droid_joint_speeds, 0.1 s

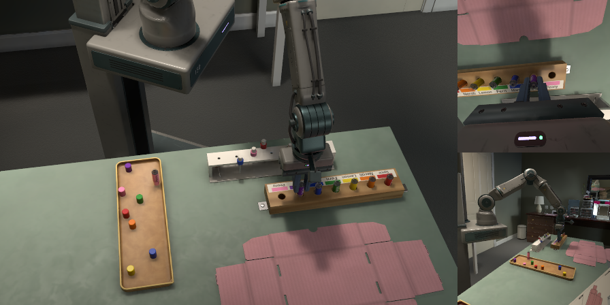R joints 14 53 -26 92 32 42 4, 534 -297 65, 0 0 -100, -86 -50 0, 14. Torso joints 556. Base. Camera 659 -1085 1091, -24 61 -76, 93 37 0

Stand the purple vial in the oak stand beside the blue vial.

[-0.10, 0.12, -0.13, 0.01, 0.24, -0.03, -0.16, 0.92, -0.001, 0.000, 0.000, 0.00]
